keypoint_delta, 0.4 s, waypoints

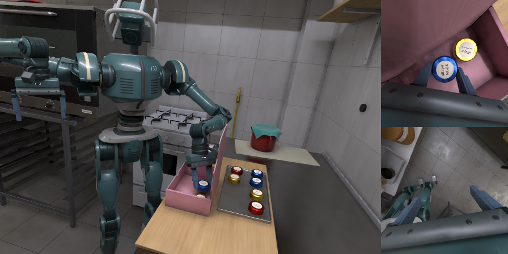R -465 232 697, 0 100 0, -85 0 -52, 110. L 94 473 758, 16 94 -30, -88 0 -48, 52. Base. Camera 529, 3 31 95, 100 -10 0

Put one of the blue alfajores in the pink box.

R500500500 L501521495504499502496500497 B500500500
